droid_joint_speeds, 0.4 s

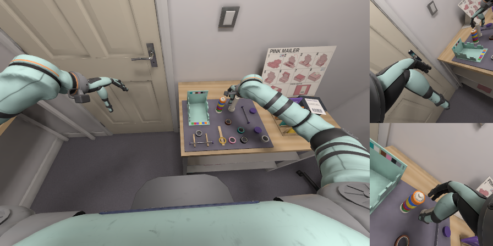R joints 38 52 -37 100 58 -84 82, 546 -272 938, 3 7 -100, 98 -21 1, 46, tips 13 10 104, 21 69 105, 5 69 105. L joints 36 77 -22 130 91 -74 61, 425 221 1098, 3 -19 -98, -93 36 -10, 81, tips 13 10 103, 18 -89 104, 3 -90 105. Torso joints 318. Base. Camera 95 -3 1433, 53 -4 -85, -6 -100 0

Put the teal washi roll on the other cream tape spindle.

[-0.89, 0.43, 0.39, 0.49, -0.21, 0.79, 0.11, 0.41, 0.000, 0.000, 0.000, 0.000, 0.000, 0.000, 0.000, 0.000, 0.000, 0.00, 0.00, 0.00, -0.01, 0.00, 0.00, -0.01, 0.00, 0.000, 0.000, 0.000, 0.000, 0.000, 0.000, 0.000, 0.000, 0.000, 0.000, 0.000, 0.000, 0.000]
